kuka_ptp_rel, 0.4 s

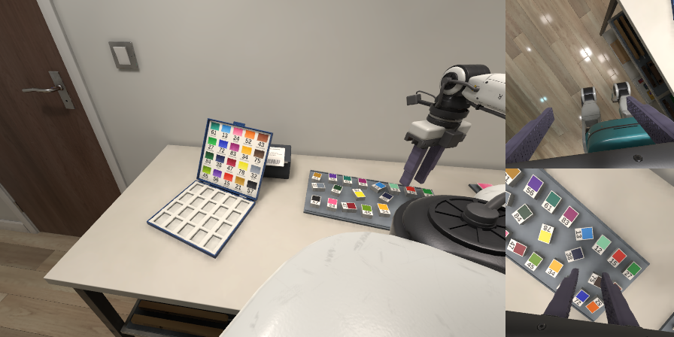R joints 80 131 -83 82 -83 91 -9, 45 -725 97, 0 1 -100, -64 -77 -1, 40. L joints 139 32 -91 111 -42 98 -99, 288 101 318, 0 0 -100, 0 -100 0, 128. Torso joints 290. Base. Head -55 35. Camera 120 -72 477, 47 -67 -57, -82 -57 0

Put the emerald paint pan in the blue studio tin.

R: PTP_REL {A1 0.83, A2 -7.54, A3 -2.98, A4 -25.52, A5 -0.47, A6 -0.34, A7 9.18}
L: PTP_REL {A1 -0.15, A2 0.15, A3 -0.09, A4 0.32, A5 -0.16, A6 -0.23, A7 0.04}
SET_torso({t1 1.8})
